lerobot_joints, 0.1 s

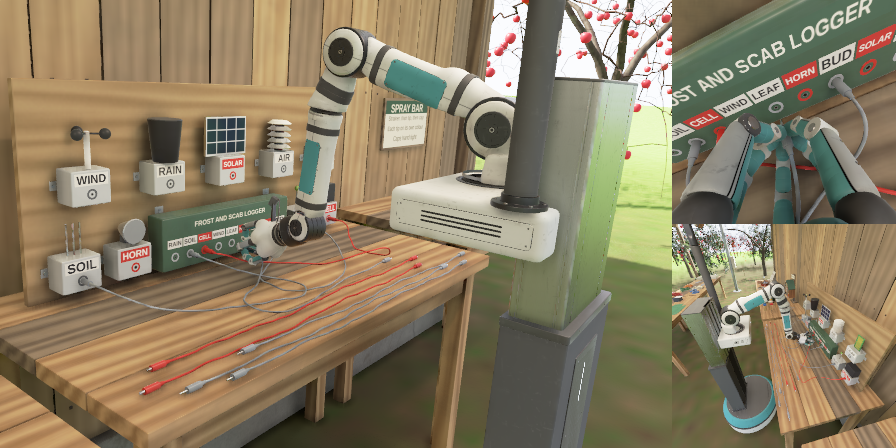R joints -8 63 110 15 -58 163, 705 40 56, 90 -9 -42, -43 -22 -87, 7, tips 0 -8 140, 11 -3 146, 9 10 143, -8 9 143, -9 -2 145. Torso joints 766. Base. Camera -370 1099 514, 58 -78 -25, -79 -60 6
{"j1.pos": -8.4, "j2.pos": 62.7, "j3.pos": 110.0, "j4.pos": 14.8, "j5.pos": -57.9, "j6.pos": 162.8, "grip.pos": 4, "thumb_x.pos": 0.0, "thumb_y.pos": -8.4, "thumb_z.pos": 140.2, "index_x.pos": 11.3, "index_y.pos": -2.7, "index_z.pos": 145.6, "middle_x.pos": 9.4, "middle_y.pos": 10.0, "middle_z.pos": 142.9, "ring_x.pos": -7.9, "ring_y.pos": 8.9, "ring_z.pos": 142.5, "little_x.pos": -8.9, "little_y.pos": -2.4, "little_z.pos": 145.5, "t1.pos": 765.7, "forward.pos": 0.0, "left.pos": 0.0, "turn_left.pos": 0.0}

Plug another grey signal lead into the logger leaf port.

{"j1.pos": -8.4, "j2.pos": 63.2, "j3.pos": 109.0, "j4.pos": 14.9, "j5.pos": -57.7, "j6.pos": 162.6, "grip.pos": 10, "thumb_x.pos": 0.0, "thumb_y.pos": 8.4, "thumb_z.pos": 127.4, "index_x.pos": -25.8, "index_y.pos": 8.5, "index_z.pos": 110.6, "middle_x.pos": -11.0, "middle_y.pos": -15.5, "middle_z.pos": 115.9, "ring_x.pos": 12.2, "ring_y.pos": -16.9, "ring_z.pos": 115.5, "little_x.pos": 27.0, "little_y.pos": 8.8, "little_z.pos": 110.5, "t1.pos": 765.7, "forward.pos": 0.0, "left.pos": 0.0, "turn_left.pos": 0.0}
